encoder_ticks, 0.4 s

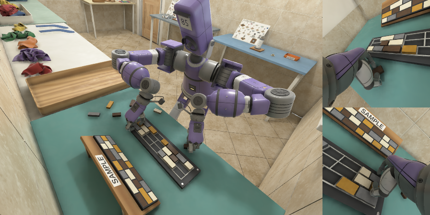R joints 128 32 -92 109 -118 90 -88, 546 -67 19, -10 3 -99, 96 -25 -11, 15, tips 17 25 107, 17 68 108, 7 43 72, -10 40 63. L joints 146 50 -117 132 59 -88 115, 478 192 5, 0 -1 -100, -85 -52 0, 8, tips 18 -30 107, 18 -63 108, 7 -44 69, -10 -40 61. Torso joints 296. Base. Camera 954 277 605, -67 -37 -64, -55 83 10
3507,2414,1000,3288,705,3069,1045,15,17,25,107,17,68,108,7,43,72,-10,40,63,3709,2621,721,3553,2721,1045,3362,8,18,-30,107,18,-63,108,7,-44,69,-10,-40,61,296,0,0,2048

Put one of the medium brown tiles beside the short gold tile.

3526,2441,1019,3309,724,3085,1057,16,17,26,107,17,68,108,7,44,73,-10,40,66,3738,2618,742,3544,2760,1048,3317,0,18,-35,104,19,-55,105,7,-44,65,-10,-41,58,295,0,0,2048
